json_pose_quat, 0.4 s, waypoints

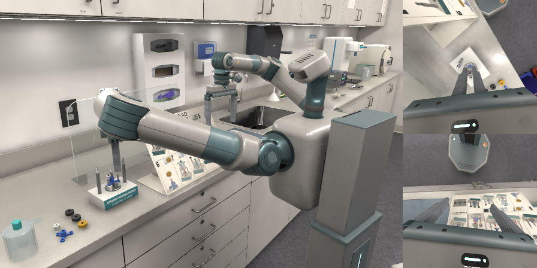R 435 80 235, 0 0 -100, 0 100 0, 128. L 498 531 130, -1 0 -100, -95 31 1, 16. Base. Camera -479 891 615, 75 -57 -34, -61 -79 0
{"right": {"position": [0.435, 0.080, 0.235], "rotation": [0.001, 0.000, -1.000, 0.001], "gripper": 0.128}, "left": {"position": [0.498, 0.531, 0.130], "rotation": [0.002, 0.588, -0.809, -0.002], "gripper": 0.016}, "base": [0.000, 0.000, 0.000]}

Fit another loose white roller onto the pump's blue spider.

{"right": {"position": [0.435, 0.079, 0.235]}, "left": {"position": [0.497, 0.530, 0.117], "rotation": [0.001, 0.587, -0.809, -0.001], "gripper": 0.009}}
